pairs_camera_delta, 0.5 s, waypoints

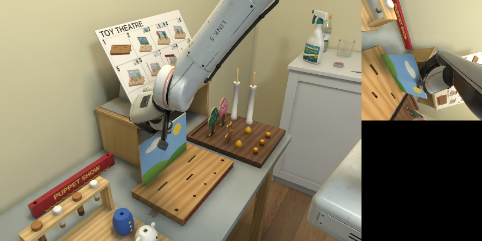R -55 27 862, 32 37 87, -90 -16 40, 3, tips 22 54 176, 33 80 177, 9 75 178, -15 61 79, -31 60 72. Base. Camera 610, -2 -86 -50

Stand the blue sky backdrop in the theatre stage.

position x=+1 y=+1 z=+1 rotation rx=+0.1 ry=+0.1 rz=-0.1 grip=+8 thumb thumb_x=+0 thumb_y=-3 thumb_z=+0 index index_x=+0 index_y=+3 index_z=+0 middle middle_x=+0 middle_y=+7 middle_z=+0 ring ring_x=+0 ring_y=-1 ring_z=+1 little little_x=+0 little_y=+0 little_z=+3 | base forward=+0 left=+0 turn_left=+0.0
